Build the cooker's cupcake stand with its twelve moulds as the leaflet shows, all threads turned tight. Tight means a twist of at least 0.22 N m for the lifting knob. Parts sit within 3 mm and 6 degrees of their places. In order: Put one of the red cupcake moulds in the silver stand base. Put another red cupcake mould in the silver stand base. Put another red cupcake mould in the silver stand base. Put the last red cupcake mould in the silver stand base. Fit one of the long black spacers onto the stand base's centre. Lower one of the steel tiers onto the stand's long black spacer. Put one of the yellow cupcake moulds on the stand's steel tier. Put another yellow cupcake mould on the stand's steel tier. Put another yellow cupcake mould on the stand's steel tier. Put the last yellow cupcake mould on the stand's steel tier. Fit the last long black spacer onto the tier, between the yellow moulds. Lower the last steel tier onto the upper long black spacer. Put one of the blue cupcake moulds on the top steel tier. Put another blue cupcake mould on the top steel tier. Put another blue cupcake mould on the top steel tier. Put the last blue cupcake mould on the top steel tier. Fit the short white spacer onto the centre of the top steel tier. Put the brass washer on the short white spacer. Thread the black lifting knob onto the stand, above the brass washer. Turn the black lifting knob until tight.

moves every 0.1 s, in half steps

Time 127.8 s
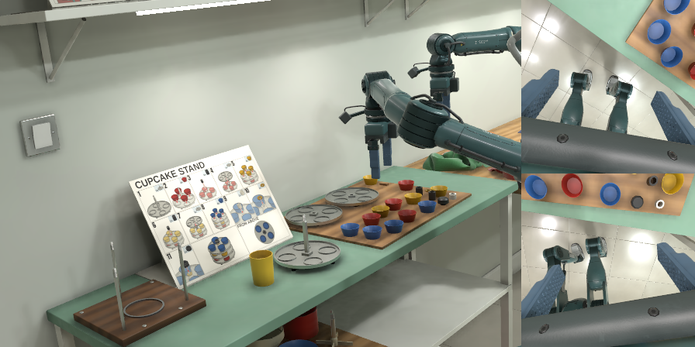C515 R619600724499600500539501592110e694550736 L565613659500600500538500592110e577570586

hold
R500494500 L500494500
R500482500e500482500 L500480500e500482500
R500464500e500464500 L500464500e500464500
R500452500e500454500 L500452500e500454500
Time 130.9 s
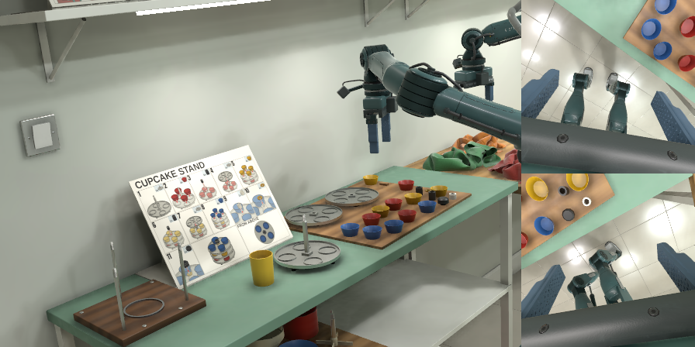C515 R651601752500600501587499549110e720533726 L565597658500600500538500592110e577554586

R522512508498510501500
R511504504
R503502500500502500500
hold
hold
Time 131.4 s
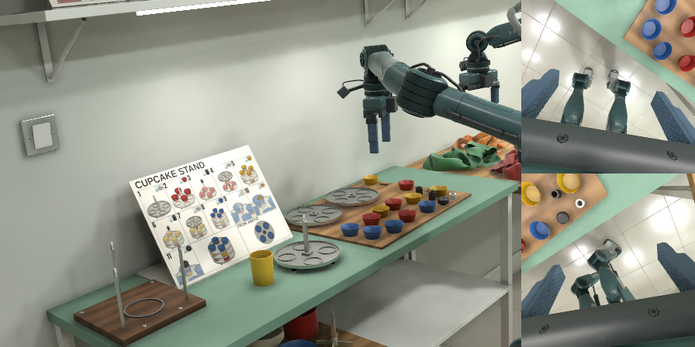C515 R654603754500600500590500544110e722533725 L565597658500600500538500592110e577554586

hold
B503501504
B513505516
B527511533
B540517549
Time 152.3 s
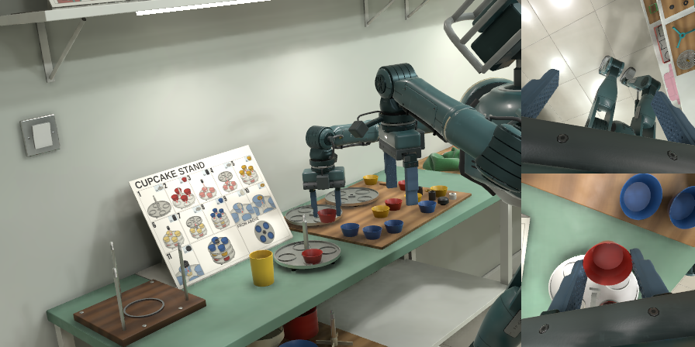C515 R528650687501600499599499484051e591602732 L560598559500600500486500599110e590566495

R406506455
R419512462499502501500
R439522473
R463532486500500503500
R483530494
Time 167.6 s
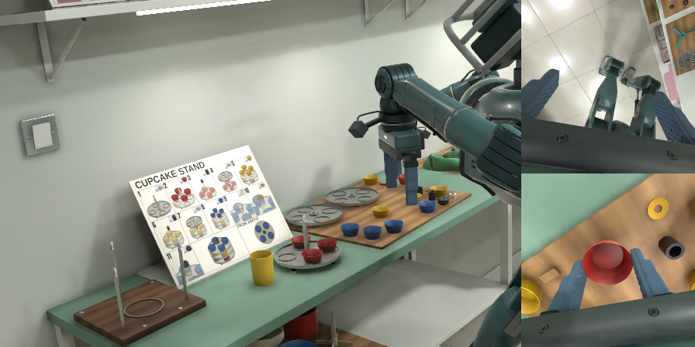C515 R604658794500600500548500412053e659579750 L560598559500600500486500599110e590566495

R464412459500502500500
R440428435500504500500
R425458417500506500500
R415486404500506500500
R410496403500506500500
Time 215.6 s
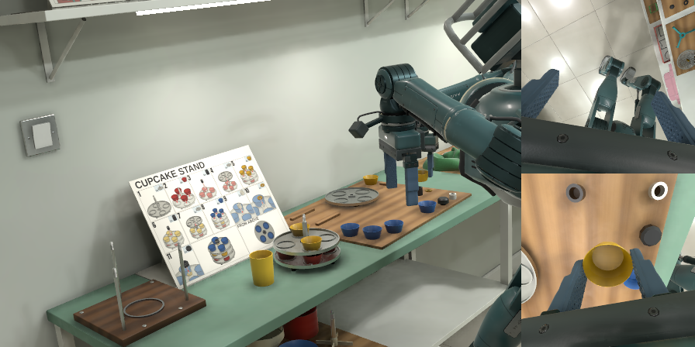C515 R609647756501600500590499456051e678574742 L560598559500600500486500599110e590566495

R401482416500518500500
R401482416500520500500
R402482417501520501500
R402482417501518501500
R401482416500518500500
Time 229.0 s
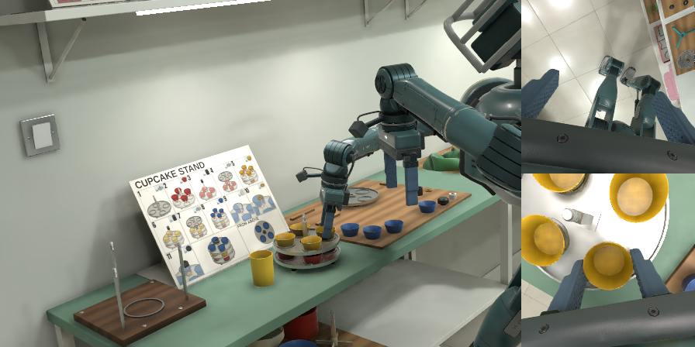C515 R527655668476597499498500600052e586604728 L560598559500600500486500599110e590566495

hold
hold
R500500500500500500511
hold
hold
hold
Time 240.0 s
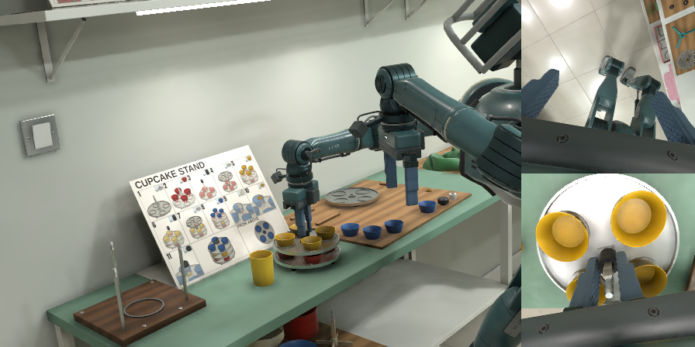C515 R514653665500600500554500584020e573601711 L560598559500600500486500599110e590566495

hold
R500500500500500500510
R500500500500500500508
hold
hold
R500494500
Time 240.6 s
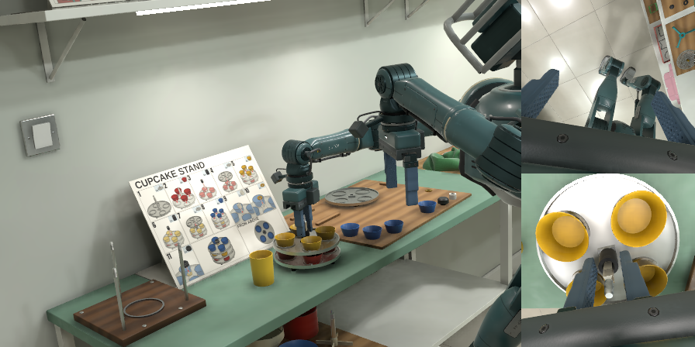C515 R514653665500600500554500584028e573601711 L560598559500600500486500599110e590566495

R500464500
R500430500
R503400506500506500500
R507392518500516500500
R520428556500524500500
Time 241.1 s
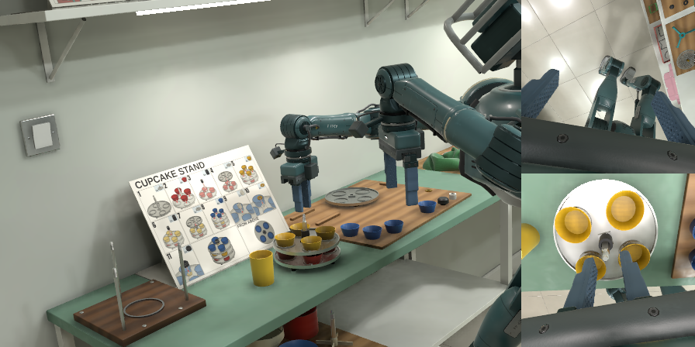C515 R515633667500600499558500581028e573592713 L560598559500600500486500599110e590566495

R534478596500530500508
R544512620499532499500
R546522621499532499500
R546522619501532499500
R546524619501532499500
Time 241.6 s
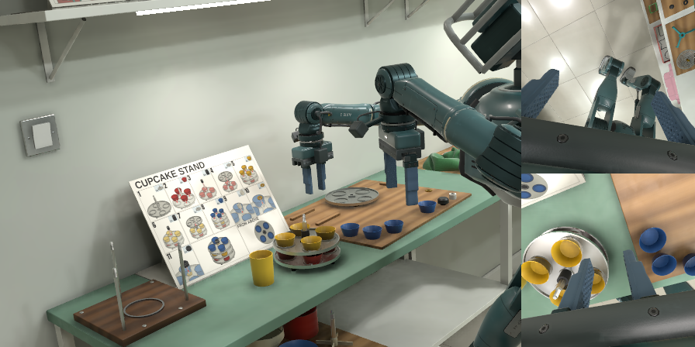C515 R525634696500600499579501561036e590593733 L560598559500600500486500599110e590566495

R544524620501534499500
R544524620500534500500
R543524619500532500500
R543524619500532500500
R544524620501532499500
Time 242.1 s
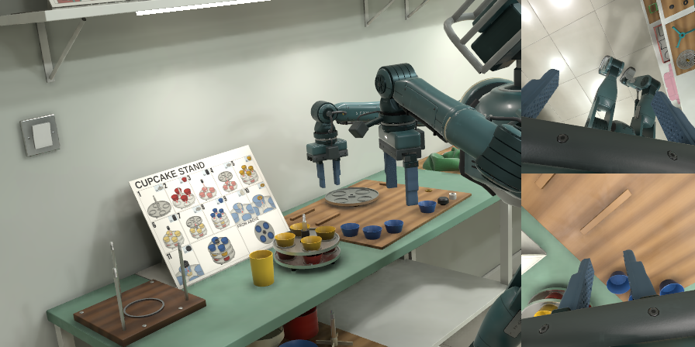C515 R537640729500600499594500534036e610594746 L560598559500600500486500599110e590566495

R544522620501532499500
R543522619500532500500
R543524619500532500500
R542524614500530500500
R540524607500526500500
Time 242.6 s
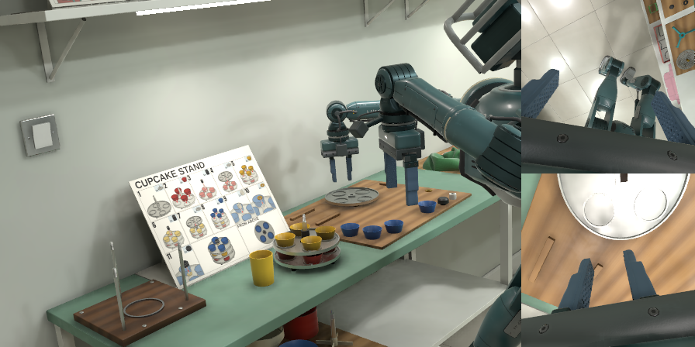C515 R548646758500600499600500508036e623593750 L560598559500600500486500599110e590566495

R534526590501518501500
R527532572503510500500
R517536548
R509536525
R503524508
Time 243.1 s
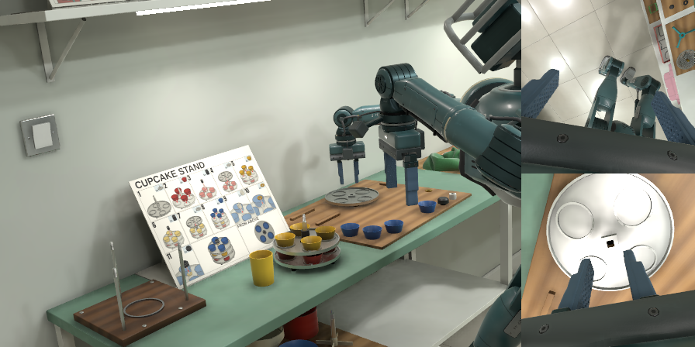C515 R556655778500600500600500496036e625594751 L560598559500600500486500599110e590566495

R500508503
R500500500
hold
R500502500
R501516501
R504532501
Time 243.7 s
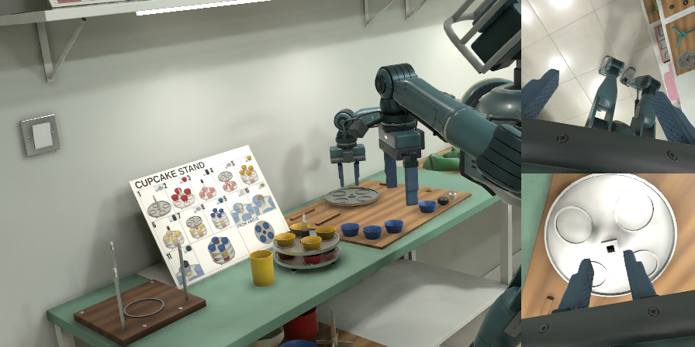C515 R556657778500600500600500496036e625595751 L560598559500600500486500599110e590566495

R504538501
R503536500
R500528500
R500520500
hold
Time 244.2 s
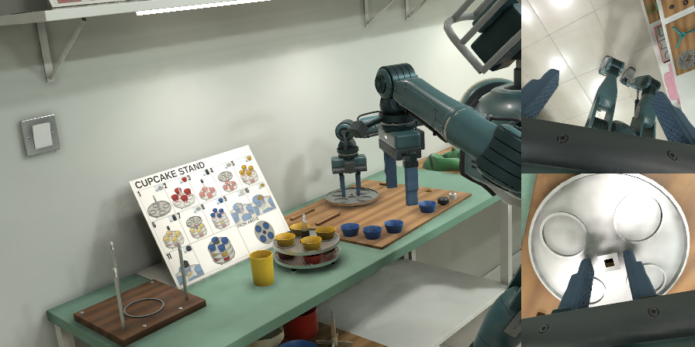C515 R556666778500600500600500497036e625597750 L560598559500600500486500599110e590566495

hold
hold
hold
R500500500500500500478
hold
hold
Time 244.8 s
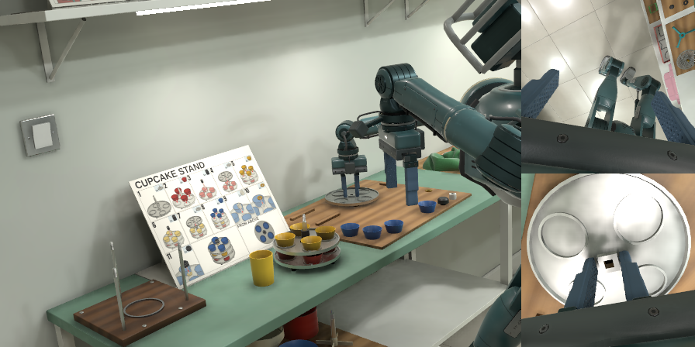C515 R557666778500600500600500496023e625597750 L560598559500600500486500599110e590566495

hold
R500494500
R500464500
R496430493
R484418459500504500490
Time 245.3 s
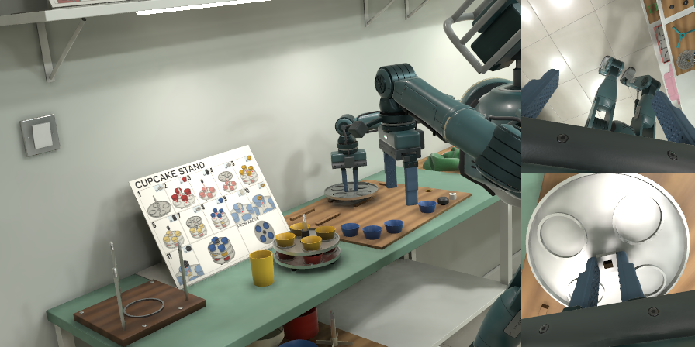C515 R556659778500600500600500496021e626595751 L560598559500600500486500599110e590566495

R471426421500510500500
R463448396499514499500e487486499
R456466383499516499500
R453476377500518500500
R454476376500518500500
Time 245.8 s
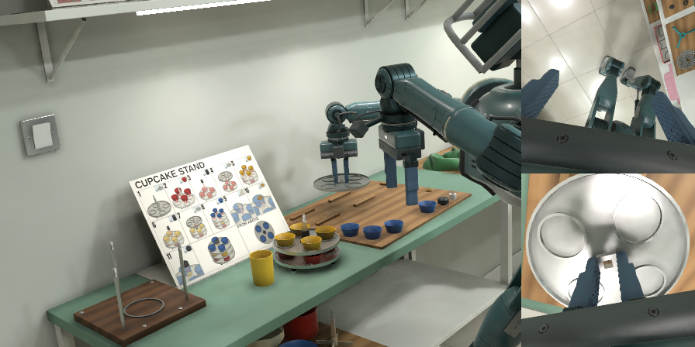C515 R546646751500600500599500483021e621593750 L560598559500600500486500599110e590566495

R456476377500518500500
R454476379500518500500
R453476377500520500500
R454474376500520500500
R456474377500518500500
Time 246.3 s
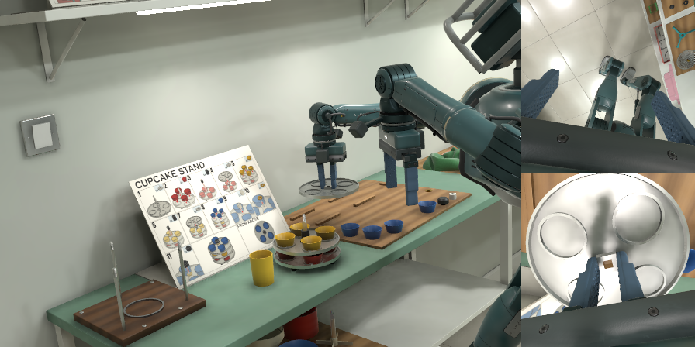C515 R534639717500600500594500466021e603595743 L560598559500600500486500599110e590566495

R454476379499518501500
R454476379499518501500
R454476379500518500500
R456476380500518500500
R457478387500516500500e436476428
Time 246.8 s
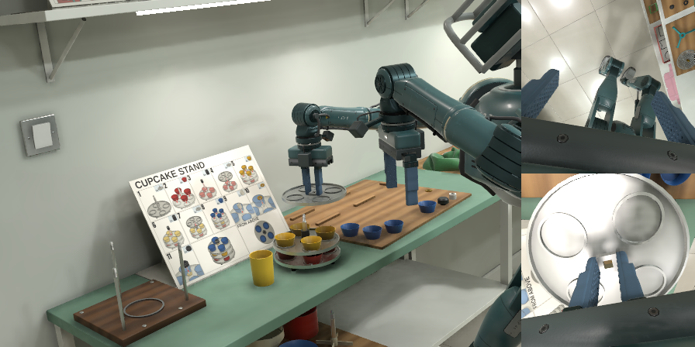C515 R521633685501600500587499451021e582594726 L560598559500600500486500599110e590566495

R463486401500510500500e447468434
R470498420e459476442
R480516444499502501500
R489526469
R496520487
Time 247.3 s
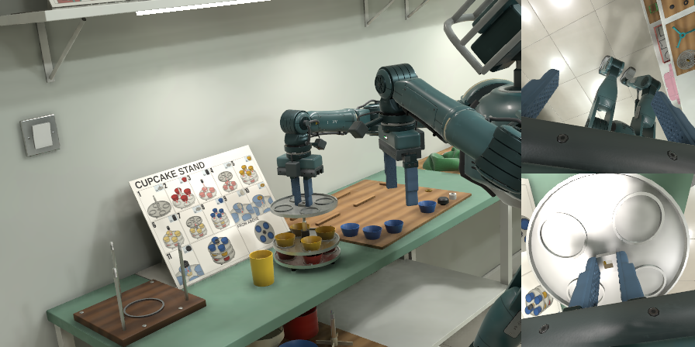C515 R514634666501600499584499446021e572591712 L560598559500600500486500599110e590567495

hold
hold
hold
R500500500
R500504500
R499508501
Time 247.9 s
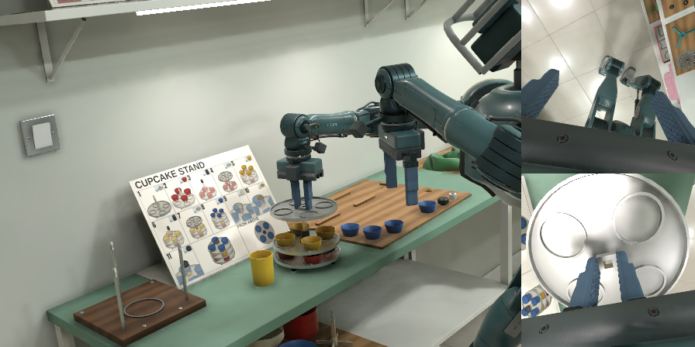C515 R514636665500600499584499446021e572591712 L560598559500600500486500599110e590567495

R499510501
R500510500
R500510500
R500510500
R500510500
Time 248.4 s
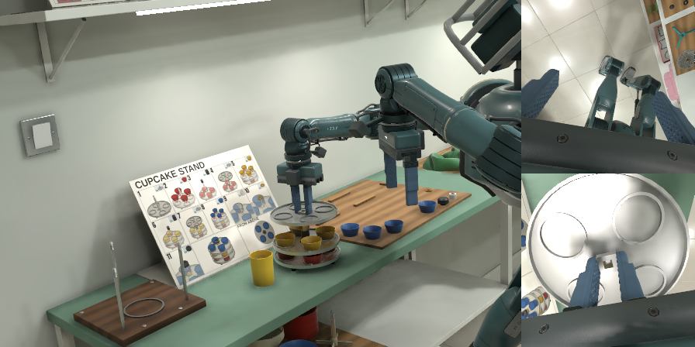C515 R514639665500600499584499446021e572593712 L560598559500600500486500599110e590567495

R500510500
R500510500
R500510500
R500510500
R500512500
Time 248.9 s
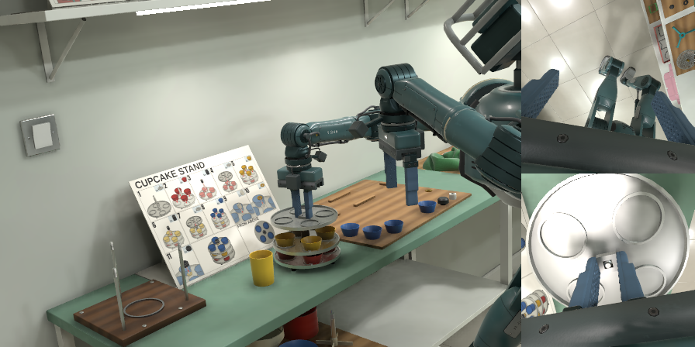C515 R514642665500600499584499446021e573594712 L560598559500600500486500599110e590567495

R500512500
R500510500
R500508500
R500508500
R500506500
